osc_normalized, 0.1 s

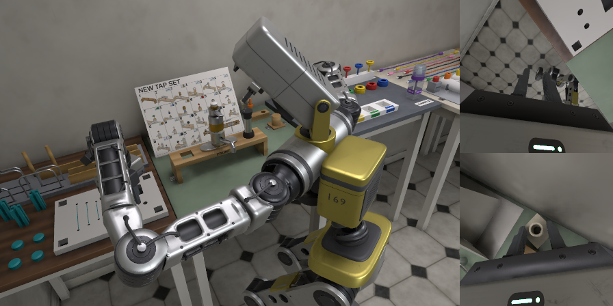R 617 -482 869, 60 15 -79, 24 -97 0, 40. L 360 380 981, 0 0 -100, 12 -99 0, 28. Base. Camera -253 674 1535, 54 -62 -56, -78 -61 -8

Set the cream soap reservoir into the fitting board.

[0.000, 0.000, 0.000, 0.000, 0.000, 0.000, 0.65, 0.000, 0.000, 0.000, 0.000, 0.000, 0.000, 0.49, 0.000, 0.000, 0.000]
